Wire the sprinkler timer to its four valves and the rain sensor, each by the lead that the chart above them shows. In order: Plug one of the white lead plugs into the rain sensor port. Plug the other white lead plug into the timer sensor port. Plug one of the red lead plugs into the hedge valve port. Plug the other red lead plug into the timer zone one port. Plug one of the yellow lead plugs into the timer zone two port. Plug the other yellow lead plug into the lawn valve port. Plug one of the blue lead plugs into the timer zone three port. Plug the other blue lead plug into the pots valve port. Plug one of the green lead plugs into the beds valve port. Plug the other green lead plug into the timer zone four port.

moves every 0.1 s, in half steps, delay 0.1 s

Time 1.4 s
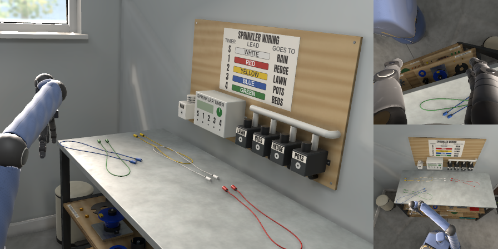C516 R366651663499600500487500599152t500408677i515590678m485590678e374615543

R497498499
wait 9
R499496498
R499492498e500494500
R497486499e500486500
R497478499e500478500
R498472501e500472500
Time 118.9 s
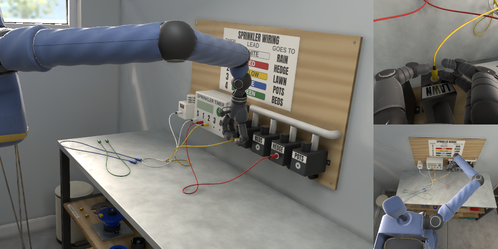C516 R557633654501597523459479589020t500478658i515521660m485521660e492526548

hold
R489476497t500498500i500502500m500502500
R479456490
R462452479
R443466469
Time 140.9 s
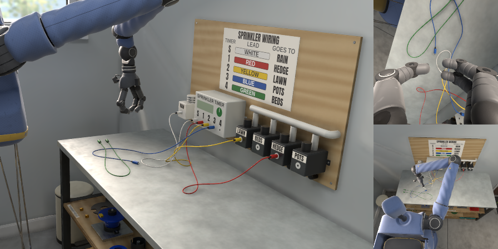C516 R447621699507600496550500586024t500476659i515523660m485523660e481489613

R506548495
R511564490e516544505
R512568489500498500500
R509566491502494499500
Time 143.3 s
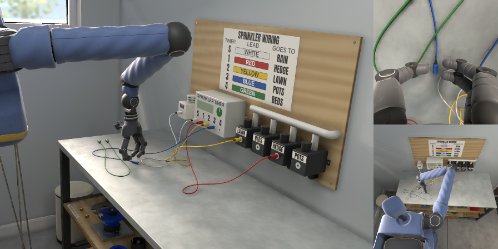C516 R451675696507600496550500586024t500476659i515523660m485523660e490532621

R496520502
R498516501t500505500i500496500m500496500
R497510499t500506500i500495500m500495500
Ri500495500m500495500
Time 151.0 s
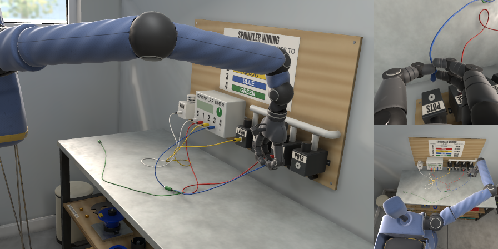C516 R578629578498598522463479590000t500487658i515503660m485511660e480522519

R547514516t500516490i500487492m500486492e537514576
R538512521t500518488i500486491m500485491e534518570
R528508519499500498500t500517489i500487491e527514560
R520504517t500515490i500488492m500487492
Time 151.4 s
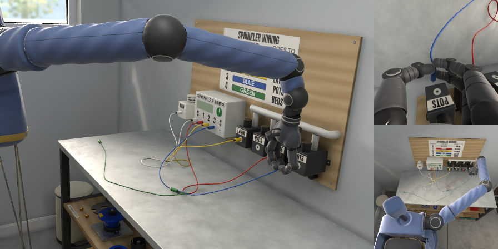C516 R588632580497598521462479590000t500487659i515503660m485511661e486523531

R516498514t500512493i500491494m500490494
Rt500509495i500493496m500492496
R500498504
hold
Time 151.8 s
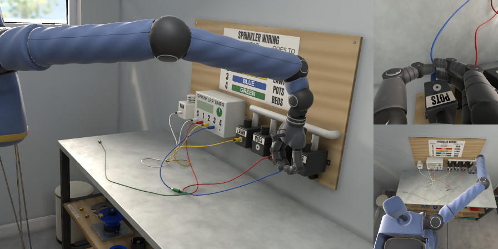C516 R592633582497598521462479590000t500487659i515504661m485511661e488524535

hold
hold
R496496500501492497500
R496494500501484497500
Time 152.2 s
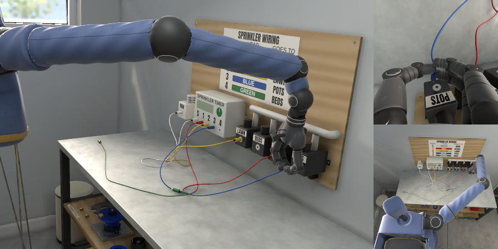C516 R592633583498598521461479590000t500487659i515504661m485511661e488524535

R496494502502480499500
R497494504502480499500
R496496502499484498500
R496494500499490498500
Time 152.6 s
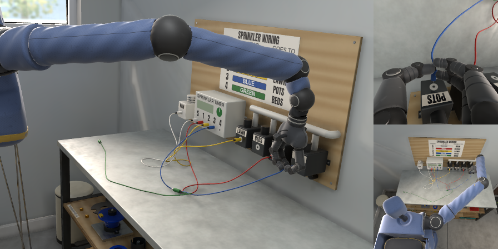C516 R592633583496597522448479583000t500487659i515504661m485511661e488523538

R496494500500494500500
R496496500
hold
hold
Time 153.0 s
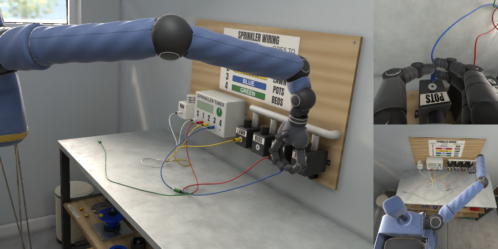C516 R592633583495597522445479581000t500487659i515504661m485511661e489523539

hold
hold
R503496505500502500500
R511496512
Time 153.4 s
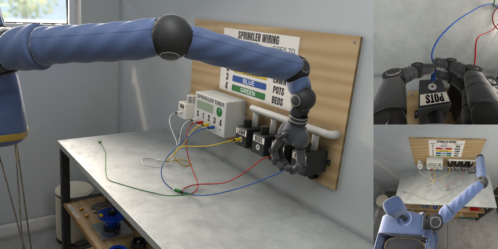C516 R592633583495597522445479581000t500487659i515504661m485511661e489523540

R512496514
R510496511
R509494509
R508496507501500497500
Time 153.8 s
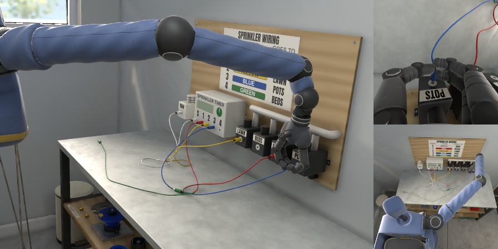C516 R596633585495597522446479581000t500487659i515504661m485511661e491524546

R509496509t500511494i500490494m500491495
R510496511t500513492i500489493m500489494
R509494513t500515491i500488492m500487493
Rt500516489i500486490m500486491
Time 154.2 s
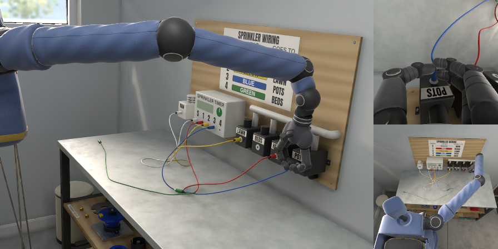C516 R598633586496597522446479581000t500487659i515504661m485511661e492525549

R498494505t500518488i500485490m500484491
R495496503t500519487i500485489m500484490
R494496501500500500500
hold
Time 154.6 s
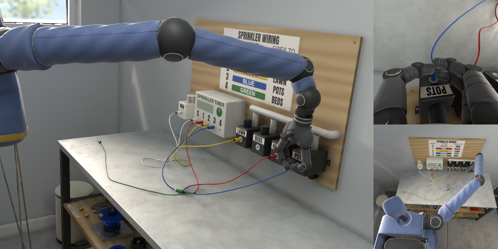C516 R598633586496597522446479582000t500487659i515503661m485511661e491525548

hold
hold
Rt500516488i500488490m500486491
Rt500506494i500499495m500495495
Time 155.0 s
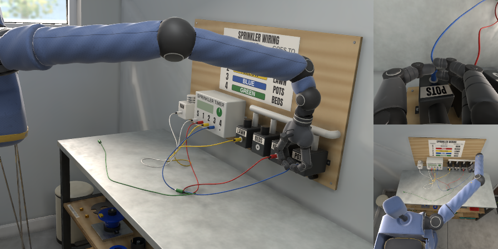C516 R597633586496597522446479582000t500487659i515503661m485511661e491525548

Rt500495498i500512498m500505498
Rt500491500i500516499m500509499
Rt500490501i500516501m500510501
Rt500491502i500508501m500506501
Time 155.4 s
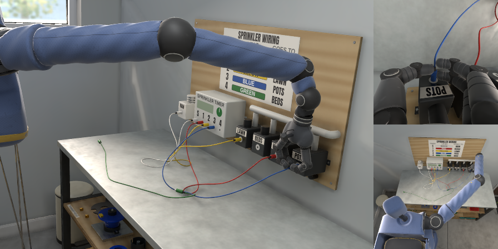C516 R597633586496597522446479582012t500482657i515516659m485517659e491524548

Rt500496501
Rt500501500
hold
hold
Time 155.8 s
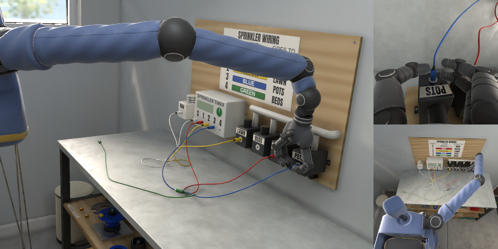C516 R598633586496597522446479581020t500478659i515521660m485521660e491525548

hold
hold
R494496501
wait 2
R487476496t500498500i500502500m500502500
R478456491
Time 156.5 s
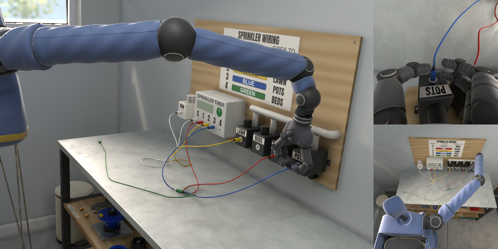C516 R597631586496597522446479581021t500478658i515521660m485521660e491523546

R463452481
R449464470
R429476462500498500500e470486421
R413486462500494500500e462488409
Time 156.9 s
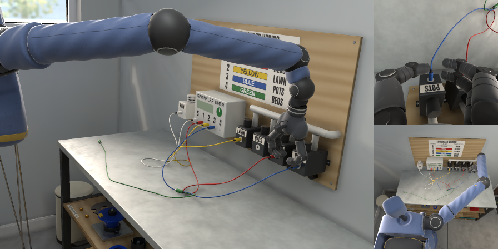C516 R587624580496598522445480581024t500476659i515523660m485522660e484518529

R402490481498476501500
R398492508497458499500
R402494537495446498500
R407494550495438498500
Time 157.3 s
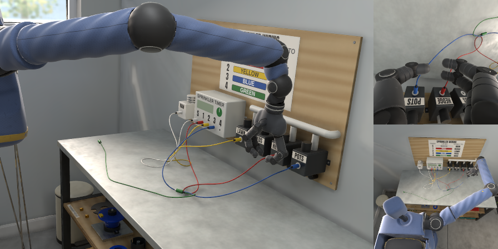C516 R566623581493598518425483564024t500476659i515523660m485522660e476515514

R410494560495434496500e501480511
R412494561497432495500e500474513
R412492561497428495500
R412494561497428495500
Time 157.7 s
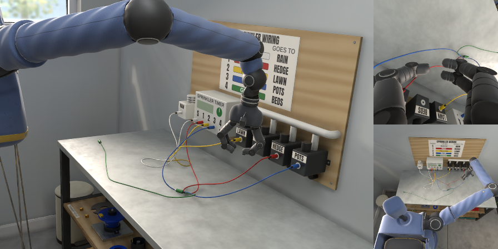C516 R548622593491599511403488520024t500476659i515523660m485522660e475509514

R413496563500428496500
R413494563500428496500e504478521
R412494561502428495500e504478521
R410494562502428495500e503480519
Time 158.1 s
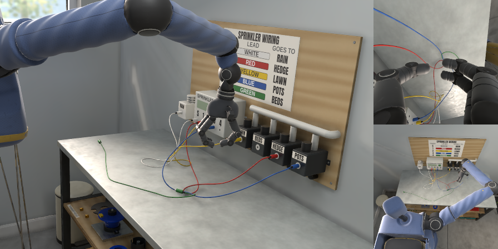C516 R529622606491599505406493467024t500476659i515523660m485522660e475504517

R414496560504434495500e505488518
R416500559505438497500e511514512
R426514552504444498500e515526512
R439532543504454498500e515522517
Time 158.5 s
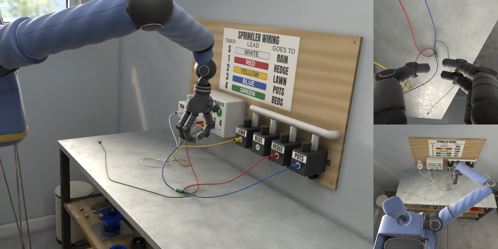C516 R512623619493600504431497427024t500476659i515523660m485522660e477505521

R457550531504462498500e517530516
R472564519504470500500e519552506
R485572510504482500500e518558504
R495574503e515552503
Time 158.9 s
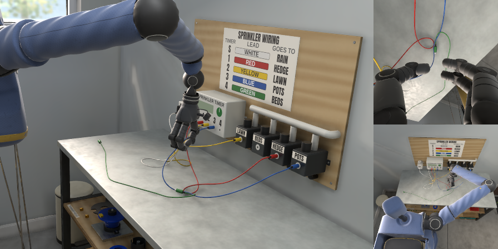C516 R506636623492600504449500414024t500476659i515523660m485522660e480512524

R496572500e514562502
R496570500e512564498
R497554499
R498534501
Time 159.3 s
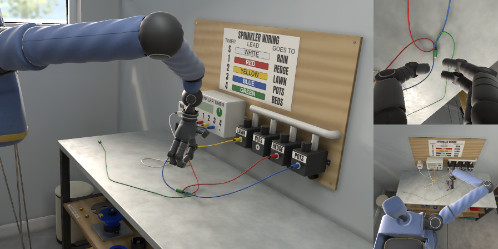C516 R506652623492600504450500414024t500476659i515523660m485522660e483523525

R496514502
R496504500
hold
hold
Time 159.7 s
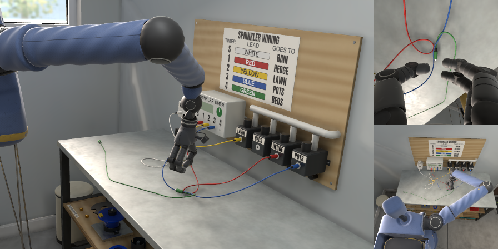C516 R505654623492600505450500414024t500476659i515523660m485522660e484524525

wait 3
R498496501
R500496500
hold
hold
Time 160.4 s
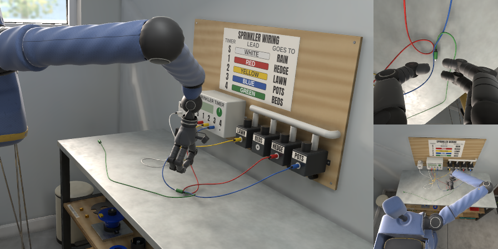C516 R506654623493600505449500414024t500476659i515523660m485522660e483524524

R496496502
R496500502t500503500i500497500m500497500
R493524504497500495500t500503499i500499499m500499499
R489548505494500492500t500502500i500498500m500498500e514534522
R488564506493498490500t500501500e516552523
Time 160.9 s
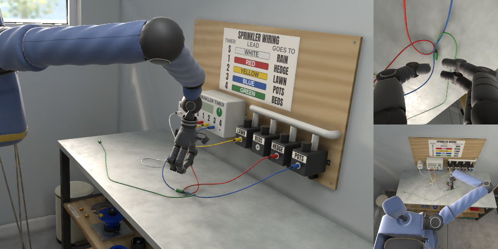C516 R505658624495600503450500414020t500479658i515521659m485521659e485527527

R489564505495498489500t500502499i500498500m500498500
R491550505t500499500i500499500m500500501
R493536504t500502499i500498499m500498499
R494528501t500499501i500500501m500500501
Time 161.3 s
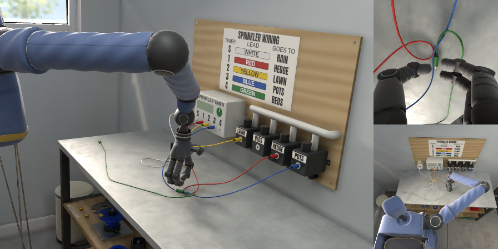C516 R504671625499600500450499413018t500479658i515520660m485520660e487534531

R496526500
R496526502
R496522502
hold
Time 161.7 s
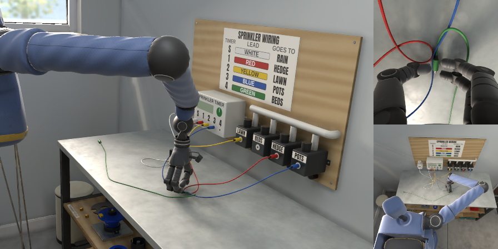C516 R504677625500600500450500413018t500479659i515520661m485520661e488538532

R497500499m500500499
hold
Rt500504500i500495500m500495500
Rt500505500m500495500
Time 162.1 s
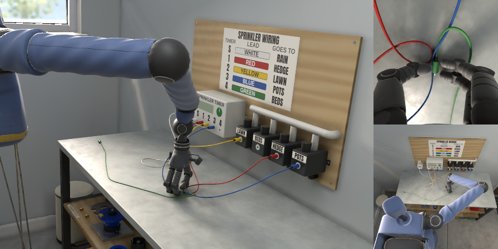C516 R504678624500600500450500413017t500480659i515519661m485519660e488538532

Ri500494499m500495500
Rt500504500i500494499m500495500
Ri500494500m500495500
Rt500499500i500499500m500499500
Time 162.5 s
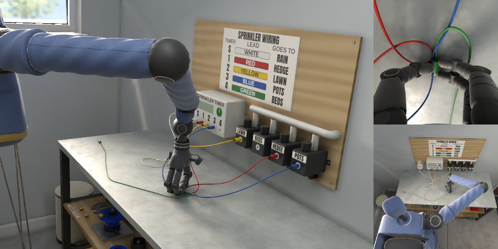C516 R504678624500600500450500413008t500484659i515514660m485514660e488538532

R496498502t500502498i500497498m500498498
Rt500504498i500496498m500497498
hold
Rt500504498
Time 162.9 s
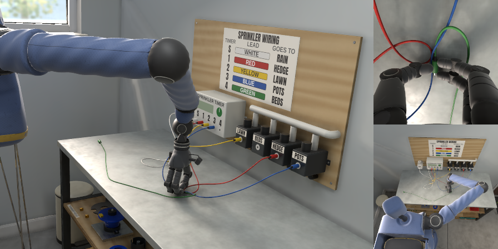C516 R504678625500600500450500413006t500484659i515512660m485513660e488538532

Rt500504498m500496499
Rt500505497i500496498m500496498
Rm500495498
hold
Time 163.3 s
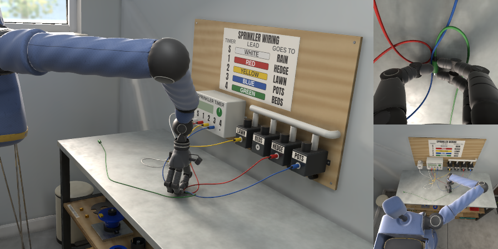C516 R504678625500600500450500413006t500484659i515512660m485513660e488538532

hold
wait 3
R496498500
R487496497
R477496494
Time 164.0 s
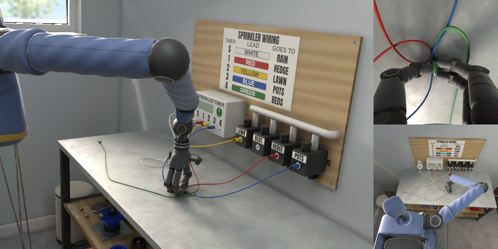C516 R503678624500600500450500413006t500484659i515512660m485513660e488538532

R470496495
R469496500e499498498
R465496507
R460496509
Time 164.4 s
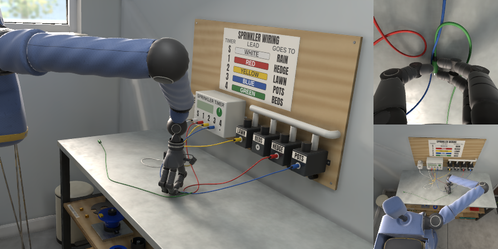C516 R497678624500600500450500413006t500484659i515512660m485513660e488537531

R458498510
R458498510
R458498510
R461496511
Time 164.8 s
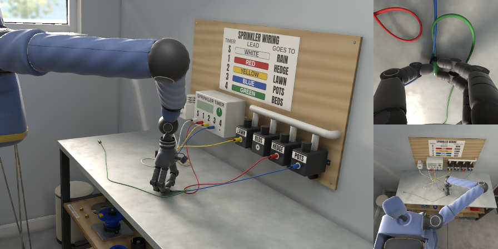C516 R488678626500600500450500413006t500484659i515512660m485513660e488538533

R465496511
R471496508
R482498505
hold
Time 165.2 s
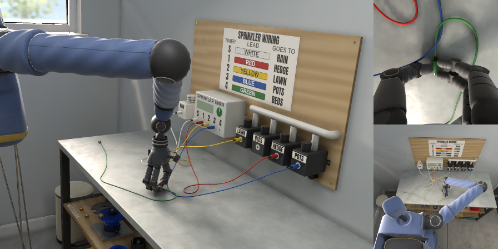C516 R483678628500600500450500413006t500484659i515512660m485513660e489539534

hold
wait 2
Ri500497498m500497498
Rt500500499i500501499m500501499
Rt500495500i500507500m500506500
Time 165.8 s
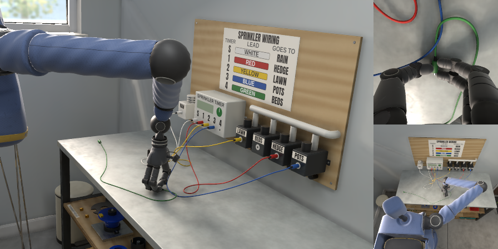C516 R483678628500600500450500413007t500484659i515513660m485513660e489539534

Rt500494501i500508500m500508500
Rt500494500i500507500
Rt500497500
Rt500499500
